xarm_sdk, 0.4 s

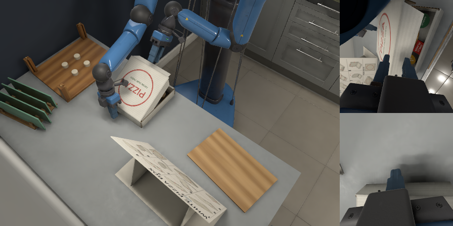R 661 -44 45, 15 23 -96, 2 -97 -23, 0. L 386 -43 180, 64 2 -77, -77 -1 -64, 30. Base. Camera 1037 616 1109, -42 -37 -83, -65 76 -1
right.set_servo_cartesian([660.5, -44.0, 44.6, -166.3, -8.6, -0.9])
right.set_gripper_position(0)
left.set_servo_cartesian([385.7, -43.2, 180.2, -140.2, 0.4, -88.6])
left.set_gripper_position(274)
base.move(0.0, 0.0, 0.0)

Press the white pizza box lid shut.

right.set_servo_cartesian([658.9, -40.8, 41.9, -165.8, -8.8, -1.1])
base.move(-0.1, -0.1, 0.0)
